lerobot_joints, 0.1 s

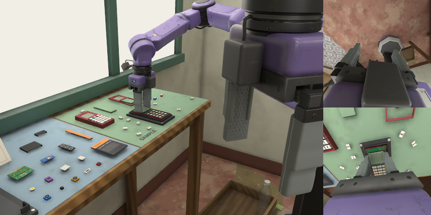R joints 141 82 24 118 63 87 57, 410 -385 33, 0 0 -100, -76 -65 0, 39. L joints 161 -14 -30 101 46 -82 -10, 462 362 275, 0 0 -100, 0 -100 0, 94. Torso joints 692. Base. Camera 640 590 432, -27 -89 -37, -96 29 1
{"right_j1.pos": 140.9, "right_j2.pos": 81.9, "right_j3.pos": 23.6, "right_j4.pos": 117.9, "right_j5.pos": 62.6, "right_j6.pos": 87.0, "right_j7.pos": 56.9, "right_grip.pos": 42, "left_j1.pos": 160.7, "left_j2.pos": -14.0, "left_j3.pos": -30.1, "left_j4.pos": 101.5, "left_j5.pos": 46.5, "left_j6.pos": -82.3, "left_j7.pos": -10.5, "left_grip.pos": 100, "t1.pos": 691.8, "forward.pos": 0.0, "left.pos": 0.0, "turn_left.pos": 0.0}

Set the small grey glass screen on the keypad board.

{"right_j1.pos": 141.1, "right_j2.pos": 82.3, "right_j3.pos": 23.4, "right_j4.pos": 118.1, "right_j5.pos": 62.4, "right_j6.pos": 87.2, "right_j7.pos": 56.7, "right_grip.pos": 38, "left_j1.pos": 160.7, "left_j2.pos": -14.0, "left_j3.pos": -30.1, "left_j4.pos": 101.5, "left_j5.pos": 46.5, "left_j6.pos": -82.4, "left_j7.pos": -10.5, "left_grip.pos": 100, "t1.pos": 691.7, "forward.pos": 0.0, "left.pos": 0.0, "turn_left.pos": 0.0}
